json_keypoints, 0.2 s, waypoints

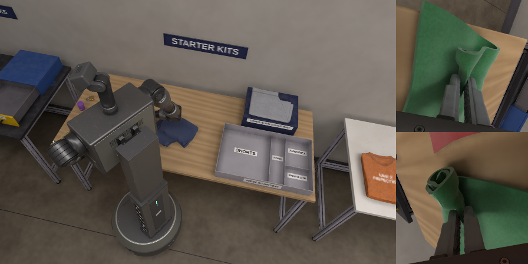R 460 -164 29, 63 39 -67, -57 -34 -74, 7. L 385 -13 28, 63 39 -67, 57 35 74, 8. Base. Camera -761 376 1681, 36 -46 -81, -74 -67 5
{"right": {"points": [384.2, -210.5, 108.9, 468.1, -159.5, 38.5, 452.6, -168.7, 18.5]}, "left": {"points": [308.4, -59.9, 107.9, 392.4, -8.6, 37.9, 376.6, -18.3, 17.3]}, "base": [0.0, 0.0, 0.000]}

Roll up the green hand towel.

{"right": {"points": [380.0, -211.9, 109.4, 467.4, -158.7, 43.7, 444.4, -172.4, 14.1]}, "left": {"points": [305.9, -61.6, 108.7, 392.7, -8.5, 42.3, 371.0, -21.8, 14.1]}, "base": [-0.1, 0.0, -0.001]}
